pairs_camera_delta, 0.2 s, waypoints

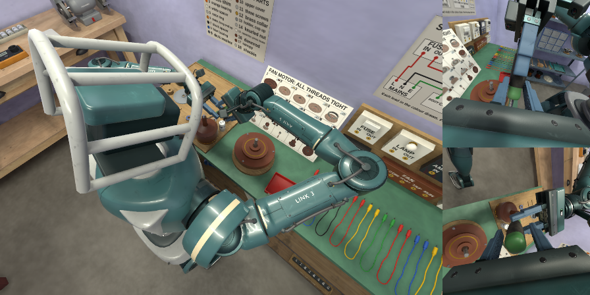R 11 -132 767, -46 4 89, -59 -76 -27, 55. L -7 -132 794, 72 69 -8, -66 65 -38, 30. Base. Camera 928, -3 -52 -85

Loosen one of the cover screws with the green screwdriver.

R: position x=+0 y=+0 z=+0 grip=-40 | L: position x=+0 y=+0 z=+0 grip=-20 | base forward=+0 left=+0 turn_left=+0.0
